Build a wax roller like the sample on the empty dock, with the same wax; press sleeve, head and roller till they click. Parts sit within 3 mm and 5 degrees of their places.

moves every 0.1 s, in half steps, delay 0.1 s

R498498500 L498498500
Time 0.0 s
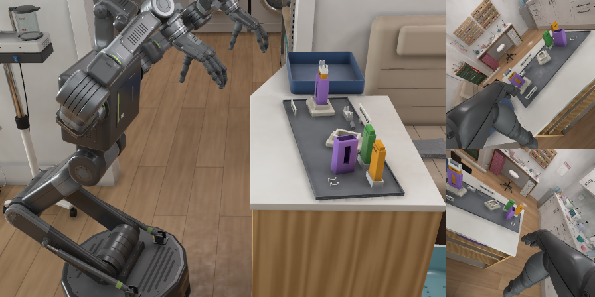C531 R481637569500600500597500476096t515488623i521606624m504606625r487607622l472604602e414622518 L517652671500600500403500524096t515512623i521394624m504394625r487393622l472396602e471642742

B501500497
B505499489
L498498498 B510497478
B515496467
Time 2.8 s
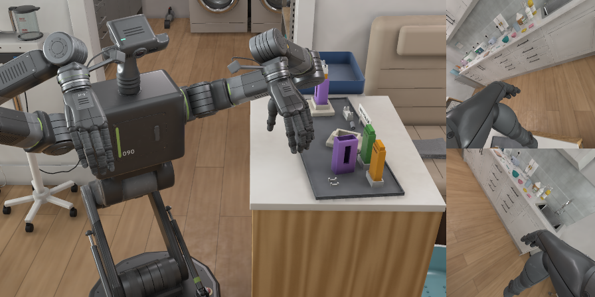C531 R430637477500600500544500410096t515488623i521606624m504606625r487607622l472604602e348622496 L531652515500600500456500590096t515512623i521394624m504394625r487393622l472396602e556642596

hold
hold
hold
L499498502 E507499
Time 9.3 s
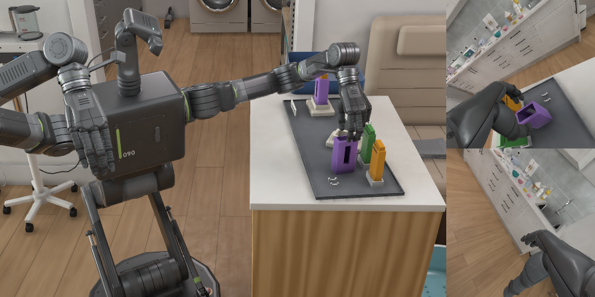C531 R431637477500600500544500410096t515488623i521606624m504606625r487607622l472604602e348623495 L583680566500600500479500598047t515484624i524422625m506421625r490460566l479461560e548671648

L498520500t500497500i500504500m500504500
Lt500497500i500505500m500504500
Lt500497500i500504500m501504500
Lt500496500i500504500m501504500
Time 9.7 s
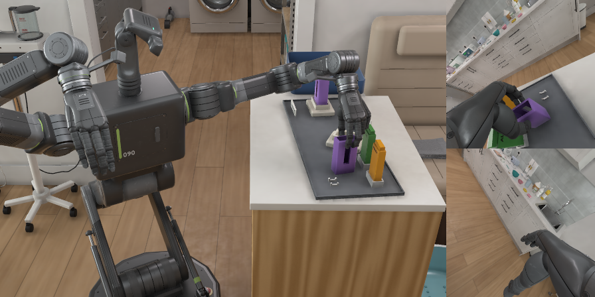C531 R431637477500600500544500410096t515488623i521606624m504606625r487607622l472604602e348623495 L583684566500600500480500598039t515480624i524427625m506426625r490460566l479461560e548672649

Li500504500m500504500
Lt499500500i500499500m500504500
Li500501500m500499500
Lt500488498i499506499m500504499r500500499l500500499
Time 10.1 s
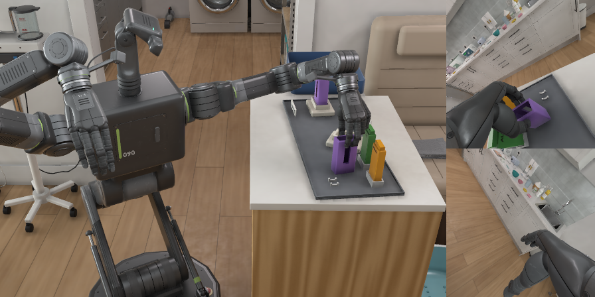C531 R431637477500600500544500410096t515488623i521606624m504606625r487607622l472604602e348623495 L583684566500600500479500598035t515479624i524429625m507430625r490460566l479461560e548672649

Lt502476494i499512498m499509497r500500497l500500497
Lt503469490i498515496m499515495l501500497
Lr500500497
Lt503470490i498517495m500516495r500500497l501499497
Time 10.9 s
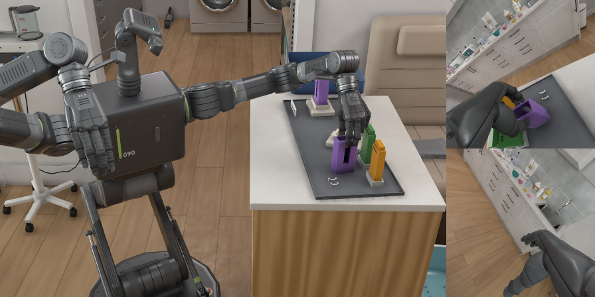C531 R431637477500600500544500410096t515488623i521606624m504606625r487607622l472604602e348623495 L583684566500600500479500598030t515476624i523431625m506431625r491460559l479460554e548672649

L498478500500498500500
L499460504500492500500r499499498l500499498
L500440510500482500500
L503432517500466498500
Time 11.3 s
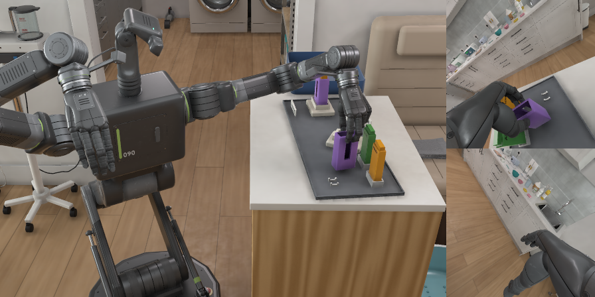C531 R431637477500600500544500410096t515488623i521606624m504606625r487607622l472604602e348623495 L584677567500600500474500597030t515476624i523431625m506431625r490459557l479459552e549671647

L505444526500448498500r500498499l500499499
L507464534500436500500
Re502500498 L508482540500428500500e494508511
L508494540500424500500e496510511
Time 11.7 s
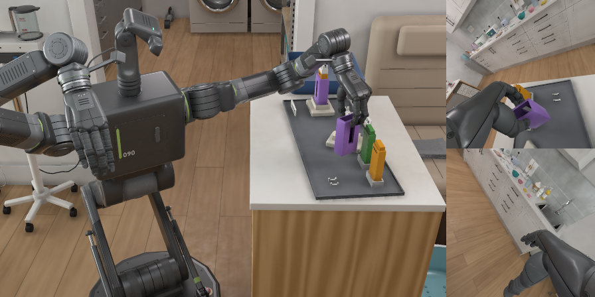C531 R431637477500600500544500410096t515488623i521606624m504606625r487607622l472604602e348623495 L585670572500600500443500582030t515476624i523431625m506431625r490458556l478458551e549670647

L508496540500424500500e499504506
L508496538500424500500
L508496538500424500500
L506498532502436500500
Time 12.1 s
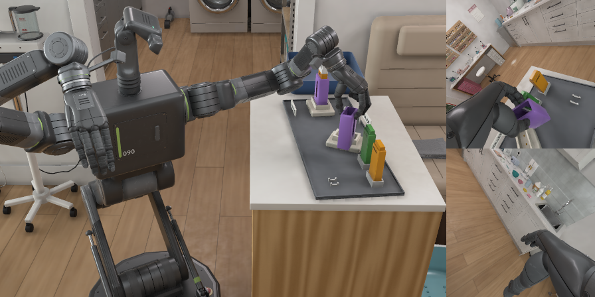C531 R431637477500600500544500410096t515488623i521606624m504606625r487607622l472604602e348622495 L587670580500600499409500542030t515476624i523431625m506431625r490458556l478458551e548671649

L503498523502454500500
L503498515502468500500
L501496513500474498500
L501496513500476498500
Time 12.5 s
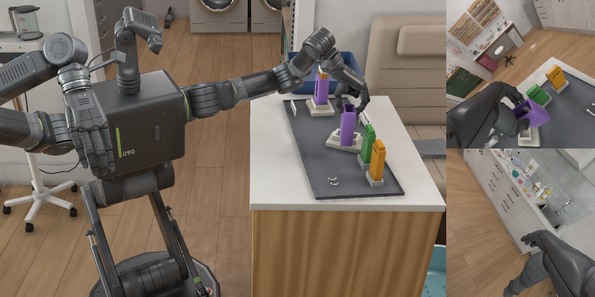C531 R431637477500600500544500410096t515488623i521606624m504606625r487607622l472604602e348623495 L589670585500600500401500512030t515476624i523431625m506431625r490458556l478458551e549670648

L501498513500476500500e498490502
Re497496504 L501498513502476502500e494476509
L501496515500474500500e489466514
L501498515502472500500e489464514
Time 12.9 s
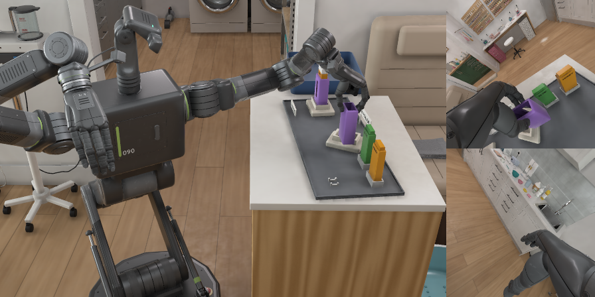C531 R431637477500600500544500410096t515488623i521606624m504606625r487607622l472604602e348622496 L589670588500600500400500493030t515476624i523431625m506431625r490458556l478458551e548666648

L501494515500472500500e489462512
L501496513500472500500e489464512
L503496515500472500500e488458510
L504498519500462500500e486450509
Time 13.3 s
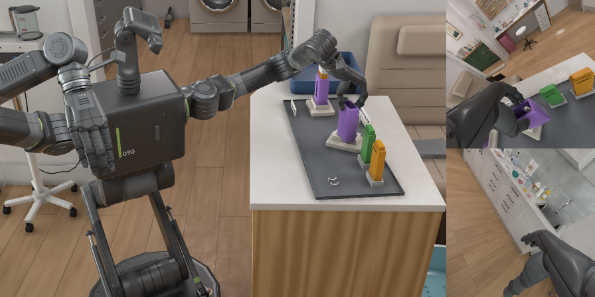C531 R431637477500600500544500410096t515488623i521606624m504606625r487607622l472604602e348622496 L590670591500600500403500475030t515476624i523431625m506431625r490458556l478458551e547661650

L505498527500450500500e482436507
L506496532500440500500e479424502
L507496534500434500500e477416491
L507496534500432498500e479418483
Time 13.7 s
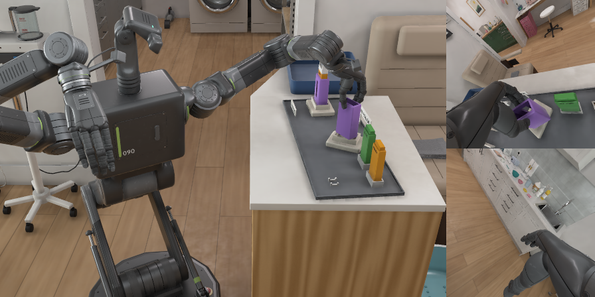C531 R431637477500600500544500410096t515488623i521606624m504606625r487607622l472604602e348622496 L591670596500600500418500443030t515476624i523431625m506431625r490458556l478458551e543648651

L508498532502436498500e482428478
L506500528500448500500e486444479
L504508521500462500500e489464483
L500510512500478500500e493480492
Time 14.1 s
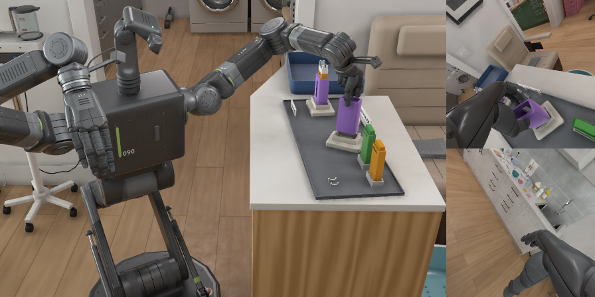C531 R431637477500600500544500410096t515488623i521606624m504606625r487607622l472604602e348622496 L593670602500600500447500415030t515476624i523431625m506431625r490458556l478458551e540634647

hold
L498498502
hold
hold
L498502500e496496499
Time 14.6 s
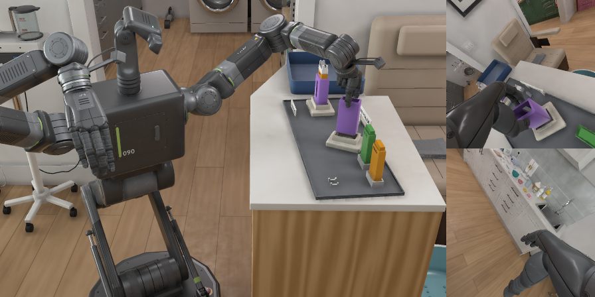C531 R431637477500600500544500410096t515488623i521606624m504606625r487607622l472604602e348622496 L593672603500600500453500412030t515476624i523431625m506431625r490458556l478458551e539631646

L500506500e494490499
L500508500e492486498
L498506500e492486500
L498508500498500498500e492488498
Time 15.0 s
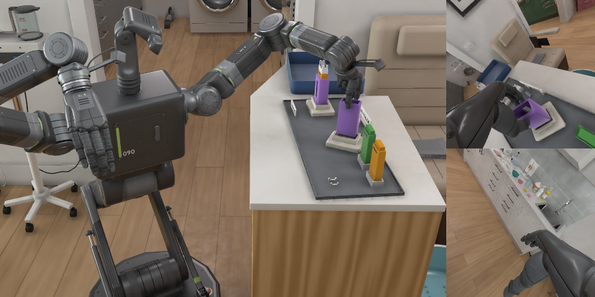C531 R431637477500600500544500410096t515488623i521606624m504606625r487607622l472604602e348622496 L594673603500600500453500412030t515476624i523431625m506431625r490458556l478458551e538629646

L498508500e492486498
L498508500e493484496
L498504500e493486494
Le495492495
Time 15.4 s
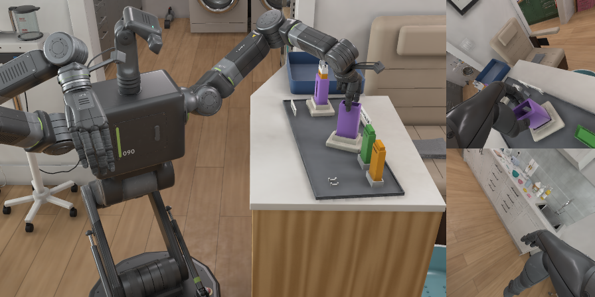C531 R431637477500600500544500410096t515488623i521606624m504606625r487607622l472604602e348622496 L594676603501600500453500412030t515476624i523431625m506431625r490458556l478458551e536626646

L498498500
hold
hold
L496504499t503467488i498518494m500516494e500496498
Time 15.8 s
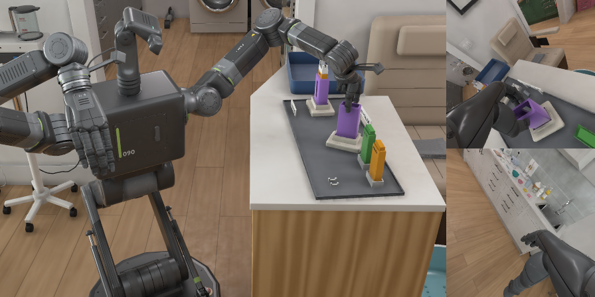C531 R431637477500600500544500410096t515488623i521606624m504606625r487607622l472604602e348622496 L594676603501600500453500412030t515476624i523431625m506431625r490458556l478458551e536626645

L496512499t503465487i498519494e497490495
L498522500t503464486m500517493e494482491
L498528500e493480486
L496532499e495482487
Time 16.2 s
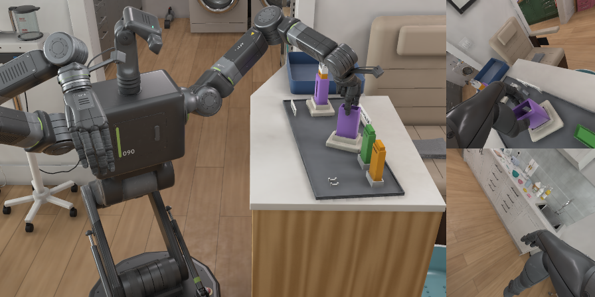C531 R430637477500600500544500410096t515488623i521606624m504606625r487607622l472604602e348622496 L594679603502600500453500412030t515476624i523432625m507431625r490458556l478458551e535624645

L498540500e500492490
L500540500501500504500e506500493
hold
hold
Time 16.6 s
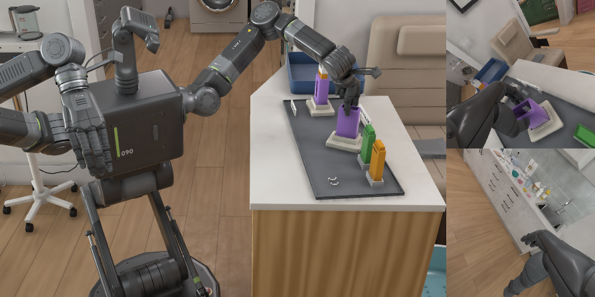C531 R429637477500600500544500410096t515488623i521606624m504606625r487607622l472604602e348622496 L593679603503600500453501412030t515476624i523431625m507431624r490458556l478458551e533620643

hold
L500516500t503472491i499514496m499513496
L500496500t501490498i500505499m500505499
L500494500t500501500i499500500m500499500
Lt500501500i499499500
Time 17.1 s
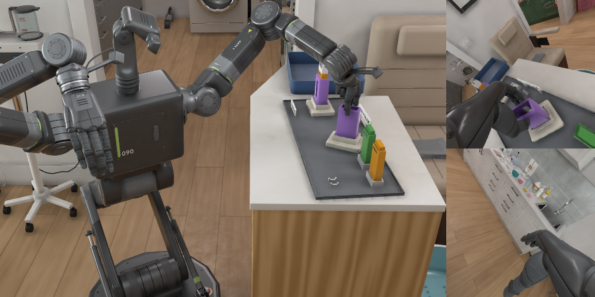C531 R430637477500600500544500410096t515488623i521606624m504606625r487607622l472604602e348622496 L594679603501600500453500412031t515477624i524431625m507431625r490458556l478458551e533620642

L498494500t500501500i500498500m500498500
L498492500t500501500i500497500m500498500
L498484500t500505500i500494500m500495500r500501501l500501501
L498474500t500507500i500493500m500493500r500503503
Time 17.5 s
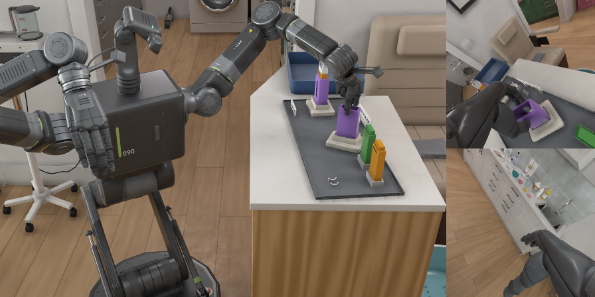C531 R431637477500600500544500410096t515488623i521606624m504606625r487607622l472604602e348622496 L594678603501600500453500412037t515480624i523428625m507428625r490458556l478458551e533620642

L499462496500502500500t500505500r500502506l501502505
L498456489500506500500i500497500m499497501l501501504
L502466472500516500500
L507484448500528500500r500500502l500500502
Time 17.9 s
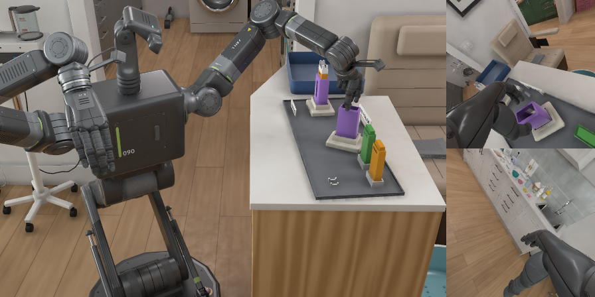C531 R431637477500600500544500410096t515488623i521606624m504606625r487607622l472604602e348622496 L594672603501600500451500413049t515485624i523422625m507422625r490460561l479460555e532618642

L514496421500542500500r500500502
L516500401500554500500r500500502l500500502
L519500390500562500500r500500502l500500502e525504460
L517498387500562500500r500500502
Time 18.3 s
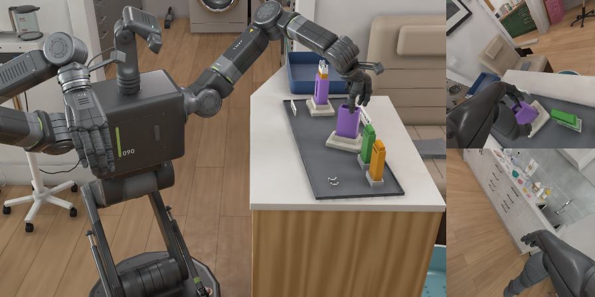C531 R431637477500600500544500410096t515488623i521606624m504606625r487607622l472604602e348622496 L596670589500600500430500429049t515486624i523422625m506422626r490460564l478460557e535618637

L517496387498564500500l500500501
L519498390498564500500l501500501
L518500395498560500500
L515504407498552500500
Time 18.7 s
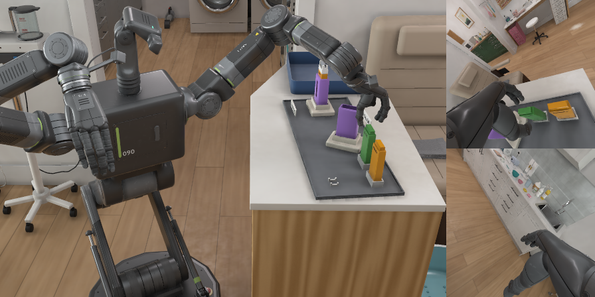C531 R431637477500600500544500410096t515488623i521606624m504606625r487607622l472604602e348622496 L600670566500600500406500465049t515486624i523421625m506422626r490460566l478460559e540620628

L510512431498538500500
L505518456498526498500
L502512480
hold
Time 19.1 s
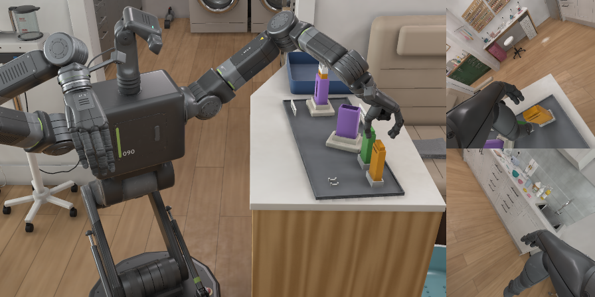C531 R431637477500600500544500410096t515488623i521606624m504606625r487607622l472604602e348622496 L603673552500600501400500492049t515486624i523421625m506422626r490460566l479460559e544622622

hold
hold
L496498499
L498502500t500495500i500505500m500505500
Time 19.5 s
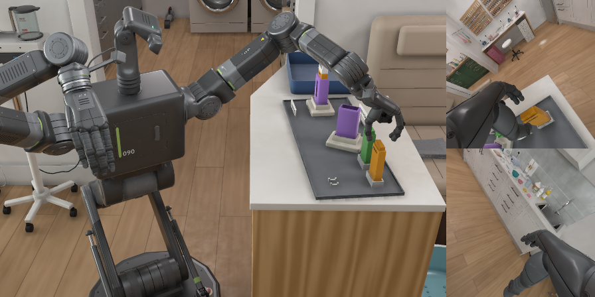C531 R431637477500600500544500410096t515488623i521606624m504606625r487607622l472604602e348622496 L603674551500600500400500494049t515486624i523421625m506422626r490460566l479460559e544622622

L498510502500502500500
L497522504t500495500i500505500m500505500
L497536504t500496500i500505500m500505500
L498538502t500496500i500505500m500505500
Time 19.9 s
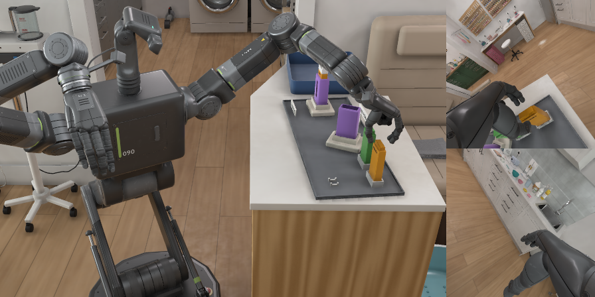C531 R431637477500600500544500410096t515488623i521606624m504606625r487607622l472604602e348622496 L603677551500600500400500495039t515481624i523427625m506427626r490460566l479460559e545624622

L498532502t500496500i500505500m500506500
L498516500t500496500i500505500m500506500
Lt500496500i500505500m500506500
Lt500496500i500505500m500506500
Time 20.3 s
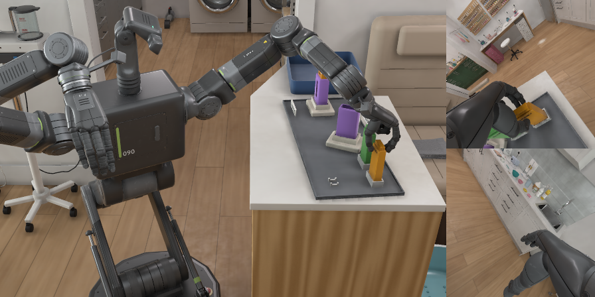C531 R431637477500600500544500410096t515488623i521606624m504606625r487607622l472604602e348622496 L604683551500600500400500495029t515477624i523433625m506434626r490460566l479460559e546626622

L496496501t500496500i500505500m500506500
Lt500495500i500505500m500506500
Lt499500500i500505500m500501499
L498498502t500497500i500501500m500502499
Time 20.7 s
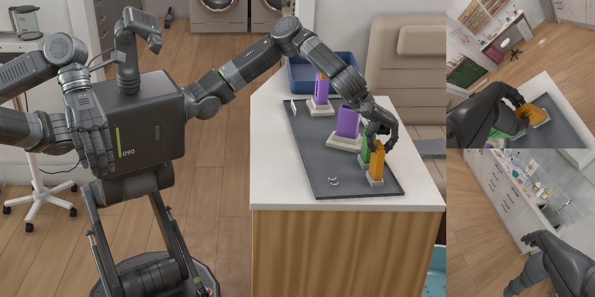C531 R431637477500600500544500410096t515488623i521606624m504606625r487607622l472604602e348622496 L603683551500600500400500495020t515473625i523439626m506439626r490460566l479460559e546626622

Lt501489497i500503498m500505497r500500499l500500499
Lt502481494i499506497m500509496r500500497l500500497
Lt502478493i498509497m499511495
Lr500500497l500500498
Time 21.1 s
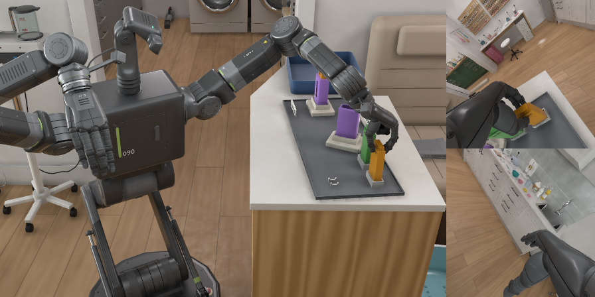C531 R431637477500600500544500410096t515488623i521606624m504606625r487607622l472604602e348622496 L603683551500600500400500495017t515472624i524439625m507440625r490460565l479460558e546626622

Li498510497m499512495r500500497l501499498
Ll501499498
Lr500500497l500499498
hold
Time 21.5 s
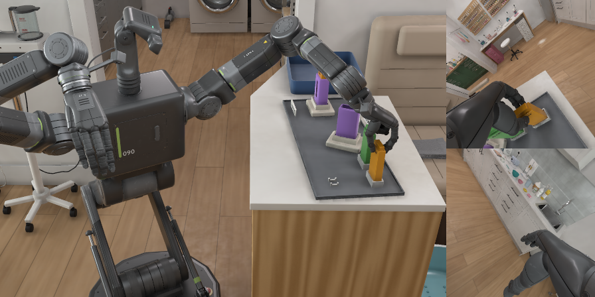C531 R431637477500600500544500410096t515488623i521606624m504606625r487607622l472604602e348622496 L603683551500600500400500495017t515472624i523440625m506440625r490460561l479459555e546626622

Lm500511496r500499497l500500498
L495496503
Ll500499498
Li499509497r499499499
hold
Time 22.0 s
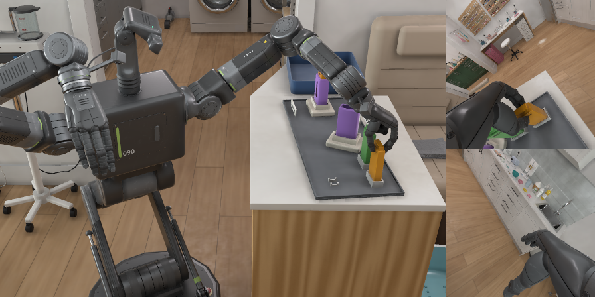C531 R431637477500600500544500410096t515488623i521606624m504606625r487607622l472604602e348622496 L603683551500600500400500495017t515472624i523440625m507440626r490459557l478459552e546626623

hold
L498494500r500499499
L498490500500500502500
L498480500
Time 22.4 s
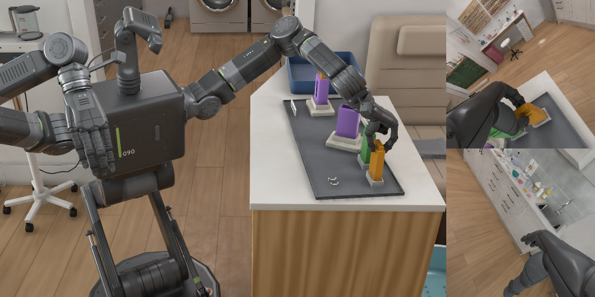C531 R431637477500600500544500410096t515488623i521606624m504606625r487607622l472604602e348622496 L603683551500600500400500495017t515472624i523440625m507440626r490458557l478458551e546626623

L496464499
L496438499e485474495
L496410501
L498392502
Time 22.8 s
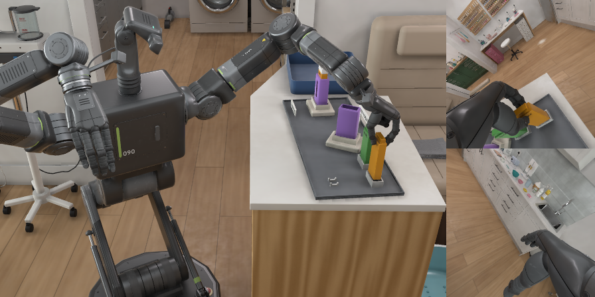C531 R431637477500600500544500410096t515488623i521606624m504606625r487607622l472604602e348622496 L603675551500600500400500495017t515472624i523440625m507440626r490458556l478458551e545623622

L497388505500496500500
L494390521500488500500
L489398543500476500500
L483418572500462500500
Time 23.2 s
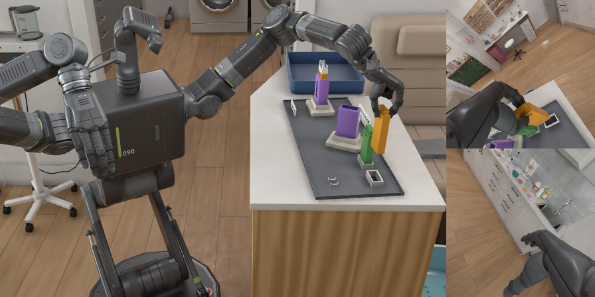C531 R431637477500600500544500410096t515488623i521606624m504606625r487607622l472604602e348622496 L603654554499600500401499490017t515472624i523440625m507440626r490458556l478458551e540616620

L480444596502448500500
L477470610502438498500
L476488616502434498500e470488539
L476496616502434500500e473492541
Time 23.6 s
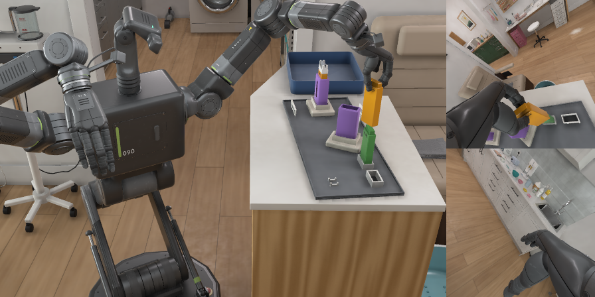C531 R431637477500600500544500410096t515488623i521606624m504606625r487607622l472604602e348622496 L599644572500600500411500455017t515472624i523440625m507440626r490458556l478458551e534612625

L476498617502434500500e475496540
L477498610502438500500e478498536
L480502598502444500500
L483506572502458500500
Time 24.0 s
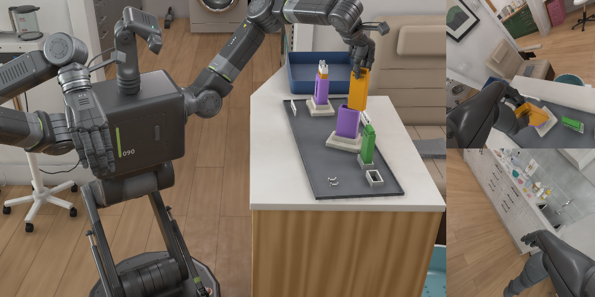C531 R431637477500600500544500410096t515488623i521606624m504606625r487607622l472604602e348622496 L595644595500600500438499421017t515472624i523440625m507440626r490458556l478458551e529611633

L488512547502472500500
L493510523502486500500
hold
hold
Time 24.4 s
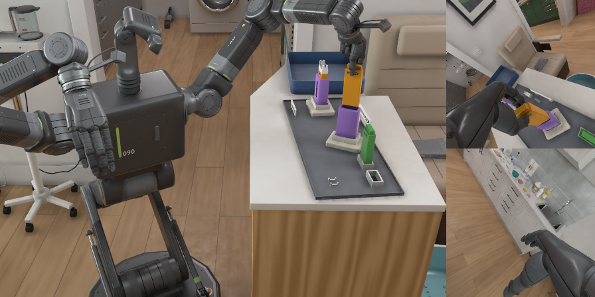C531 R431637477500600500544500410096t515488623i521606624m504606625r487607622l472604602e348622496 L593646604500600500453500412017t515472624i523440625m507440626r490458556l478458551e528612637

hold
hold
hold
L498498498
hold
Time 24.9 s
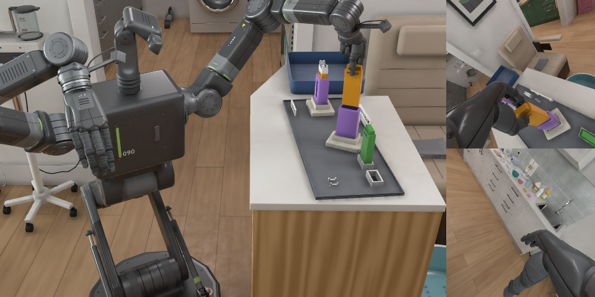C531 R431637477500600500544500410096t515488623i521606624m504606625r487607622l472604602e348622496 L594646604500600500453500412017t515472624i523440625m507440626r490458556l478458551e528612637

Lm498512494r500499499
hold
hold
L498500502502502500500
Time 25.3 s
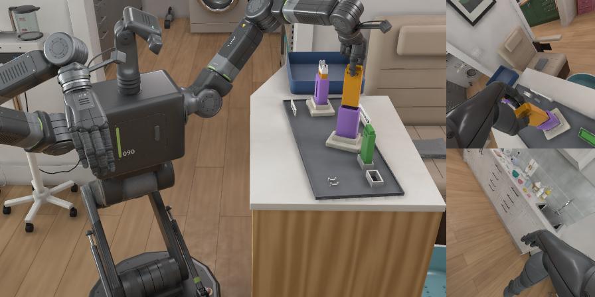C531 R431637477500600500544500410096t515488623i521606624m504606625r487607622l472604602e348622496 L594646603500600500453500412017t515472624i523440625m506441626r490457556l478458551e528612637

L498504502504502503500m500510495
L498506500
L498508500
L496508499
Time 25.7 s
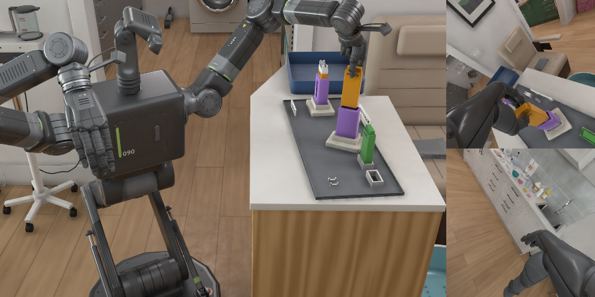C531 R431637477500600500544500410096t515488623i521606624m504606625r487607622l472604602e348622496 L594648603498600502452501412017t515472624i523440625m506440626r490457556l478458551e528612637

L496508499
L498504500
L498504500
hold
hold
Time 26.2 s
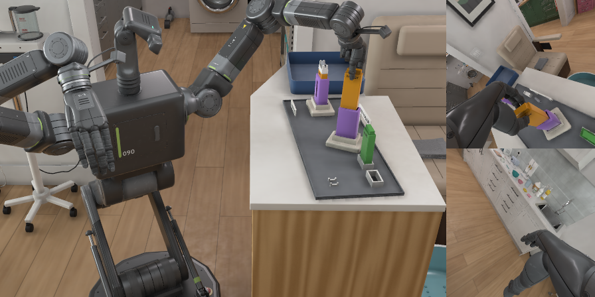C531 R430637477500600500544500410096t515488623i521606624m504606625r487607622l472604602e348622496 L594649604499600502452501412017t516472624i523440625m506440625r490457556l478458551e529613638

L498492500
L498482500
L496480499
L496482499
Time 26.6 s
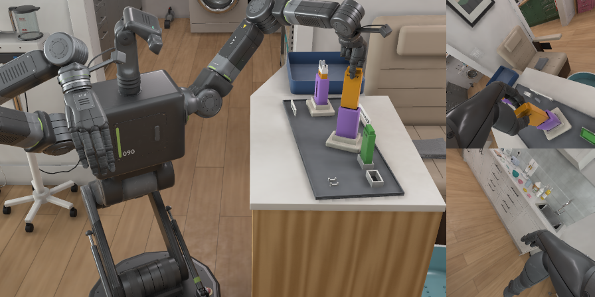C531 R431637477500600500544500410096t515488623i521606624m504606625r487607622l472604602e348622496 L594648604498600502452501412017t516472624i523440625m506440625r490457556l478458551e529612637

hold
hold
hold
L498500500498504498500
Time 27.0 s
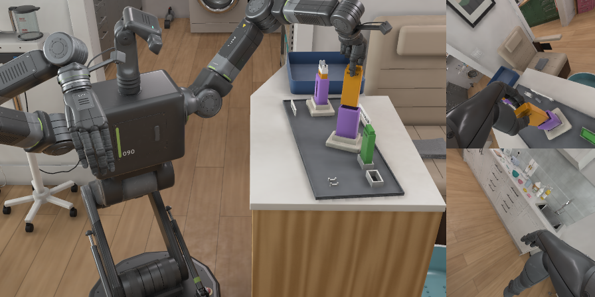C531 R431637477500600500544500410096t515488623i521606624m504606625r487607622l472604602e348622496 L594646603498600502452501412017t516472624i523440625m506440625r490457556l478458551e528612637

L498500500497508495500
L498504502497508495500
L498506502
L498510500t500480494i499509497
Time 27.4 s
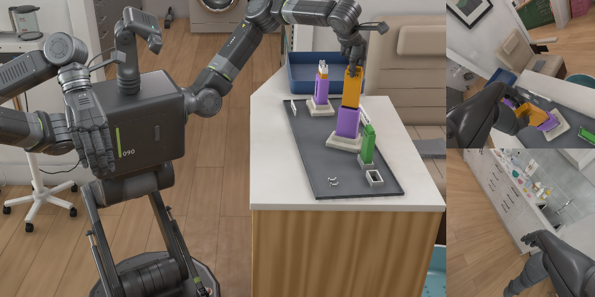C531 R431637477500600500544500410096t515488623i521606624m504606625r487607622l472604602e348622496 L594648604501600500448500415017t516472624i523440625m506440625r490457556l478458551e528613639

L498508500
L496506499
L496502499
hold
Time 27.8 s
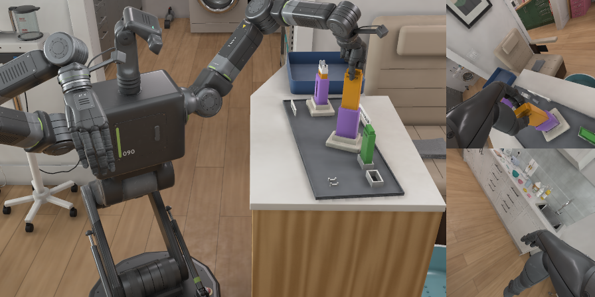C531 R431637477500600500544500410096t515488623i521606624m504606625r487607622l472604602e348622496 L594650604501600500448500414017t515472624i524440625m506440625r490457556l478458551e528614640

L498498500
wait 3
L496512499
L496530499
L498552500
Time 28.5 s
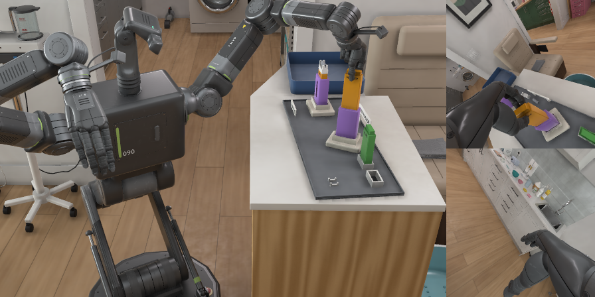C531 R431637477500600500544500410096t515488623i521606624m504606625r487607622l472604602e348622496 L594652604501600500448500414017t515472624i524440625m506440625r490457556l478458551e529615641

L498566500e510518512
L498572498e501504504
L496566497e498498500
L496550499e502500500
